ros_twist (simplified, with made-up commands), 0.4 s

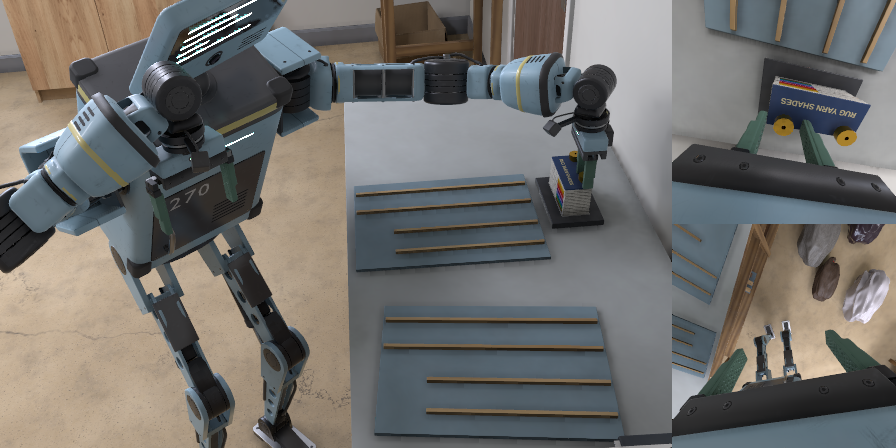R 398 -167 363, 0 0 -100, 0 -100 0, 110. L 550 642 101, 0 0 -100, -76 65 0, 47. Base. Camera 1382 -614 1088, -65 47 -59, 63 77 -9

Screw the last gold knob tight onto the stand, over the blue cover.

right_twist: {linear: {x: 0.000, y: 0.000, z: 0.000}, angular: {x: 0.00, y: 0.00, z: 0.00}}
right_gripper: {position: 0.110}
left_twist: {linear: {x: -0.004, y: -0.001, z: 0.053}, angular: {x: 0.00, y: 0.00, z: 0.00}}
left_gripper: {position: 0.050}
cmd_vel: {linear: {x: 0.000, y: 0.000}, angular: {z: 0.000}}
